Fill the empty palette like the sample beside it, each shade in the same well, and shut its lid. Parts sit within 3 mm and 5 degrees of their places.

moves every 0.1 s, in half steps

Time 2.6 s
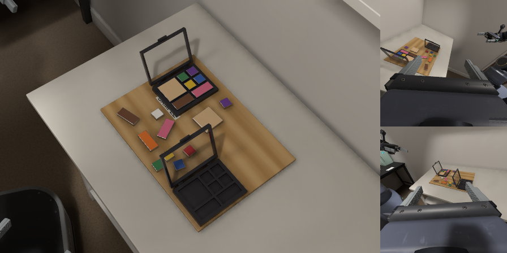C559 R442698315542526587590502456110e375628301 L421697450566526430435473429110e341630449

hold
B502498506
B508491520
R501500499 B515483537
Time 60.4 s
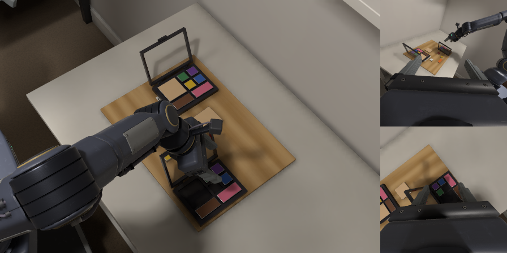C559 R521743372554584505508500400074e460647316 L417697456582526449456473415110e340630435

R490468572501536513500
R489476576501536513500
R488482582502536511500
R488492584502536511500
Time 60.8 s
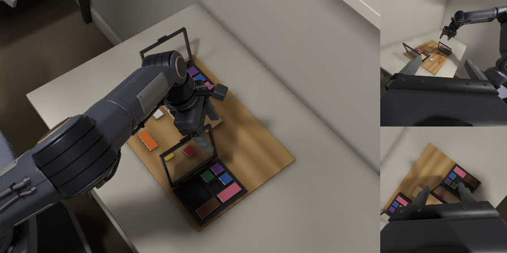C559 R519737390544589490479500402074e464651331 L417697456582526449456473415110e340630435

R488504584504536513500
R490516580505536512500
R493530578507536510500
R494544573507536510500
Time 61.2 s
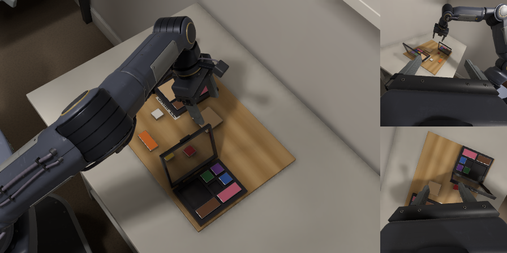C559 R517740408532593483453500411074e467662349 L417697456582526449456473415110e340630435

R499558564507536510500
R502570552508536509500
R506574538507532507500
R506570524507528505500
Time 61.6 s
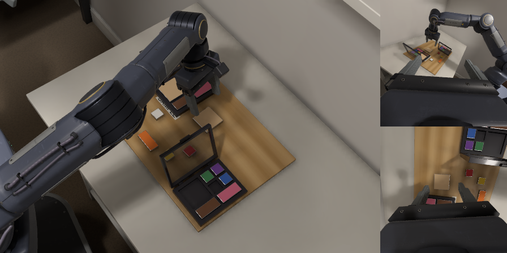C559 R517754420521596481433499426074e469678364 L417697456582526449456473415110e340630435

R505558512507522505500
R504542502506514503500
R501524499504508502500
hold
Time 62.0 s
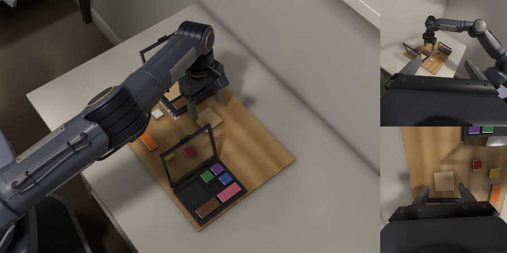C559 R518764422516597482424500435074e471686367 L417697456582526449456473415110e340630435

hold
hold
R505512493
R508528488
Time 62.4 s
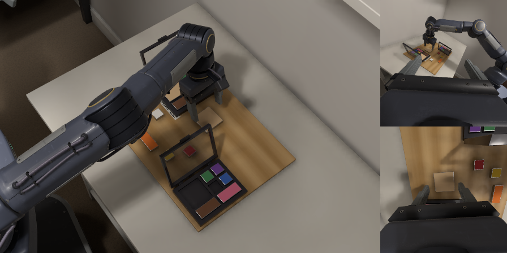C559 R518766421516597482424500435074e471687367 L417697456582526449456473415110e340630435

R508534485499502499500
R506528486
R503520492
R500514494
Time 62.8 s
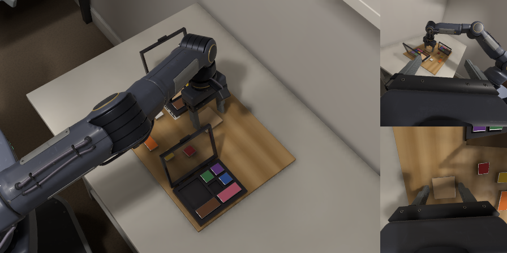C559 R520772419516597481424500436074e472690366 L417697456582526449456473415110e340630435

R499506496
hold
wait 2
R499500499500500500482
hold
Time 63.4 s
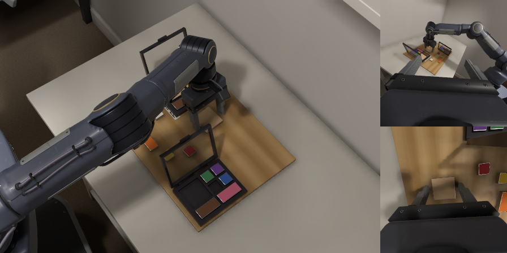C559 R520772419516597481423500436074e472690366 L417697456582526449456473415110e340630435

hold
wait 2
R500498497500500500495
hold
R499498499
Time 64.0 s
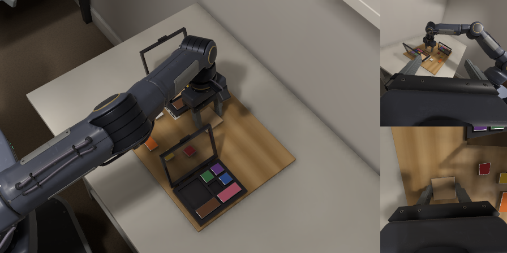C559 R520773419516597481424500436058e472690366 L417697456582526449456473415110e340630435

hold
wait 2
R499480499
R497458497
R493432495
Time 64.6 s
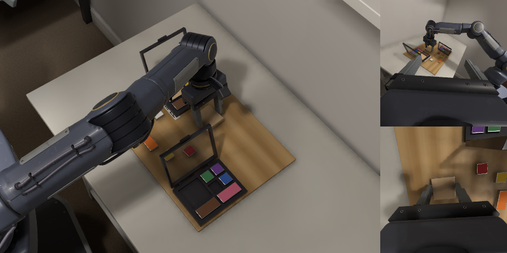C559 R520769419516597481423500436058e472688366 L417697456582526449456473415110e340630435

R489416494
R485402487
R483394475
R482394460
